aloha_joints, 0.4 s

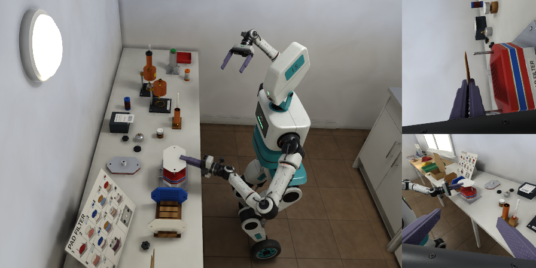R joints 92 131 -54 109 -24 91 -30, 228 -407 390, 55 67 -50, 62 -73 -28, 128. L joints 52 50 -84 118 -41 -41 15, 567 73 147, 88 -48 -2, -4 -4 -100, 3. Torso joints 311. Base. Camera 755 1380 1553, -15 -72 -68, -99 14 7
[0.915, 0.879, -1.462, 2.067, -0.707, -0.713, 0.268, 0.02, 1.606, 2.278, -0.945, 1.906, -0.413, 1.594, -0.523, 1.00, 0.311, 0.000, 0.000, 0.000]

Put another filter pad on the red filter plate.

[0.886, 0.868, -1.464, 2.037, -0.813, -0.672, 0.289, 0.00, 1.606, 2.279, -0.945, 1.906, -0.413, 1.594, -0.523, 1.00, 0.311, 0.000, 0.000, 0.000]
